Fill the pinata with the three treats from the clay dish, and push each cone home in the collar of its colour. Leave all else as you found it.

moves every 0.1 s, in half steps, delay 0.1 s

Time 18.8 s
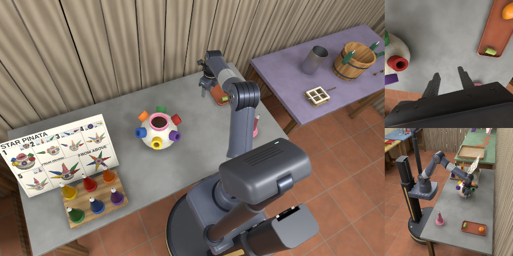C559 R555768465502600493567504574045e568677394

R604536574507544499500
R600546572507544499500
R596556567507542499500
R584574559509536500500
R566586547507528499500
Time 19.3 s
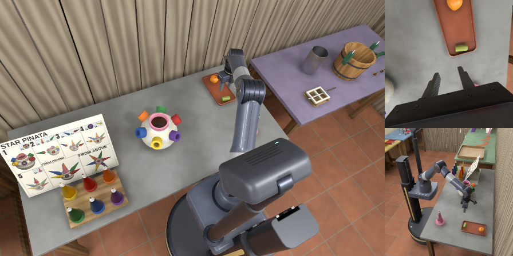C559 R583781484500600497591501541045e580692409

R535580527504516500500
R511562510
R500534500
R498512499
hold
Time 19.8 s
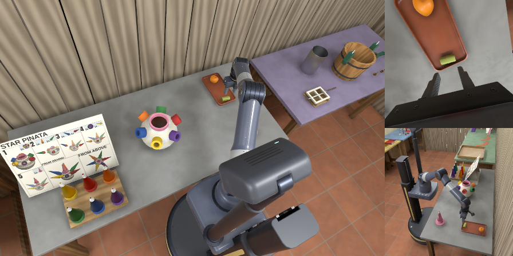C559 R590797489500600500595500532045e583700414

hold
hold
R496516507500500500521
R495532513
R494544515
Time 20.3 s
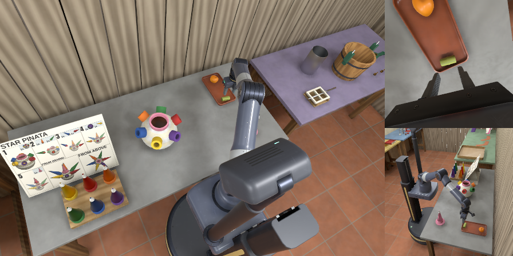C559 R589800491500600500595500532055e583703416

R496548512501502498500
R496550507
R499548502
R500542500
R500534500
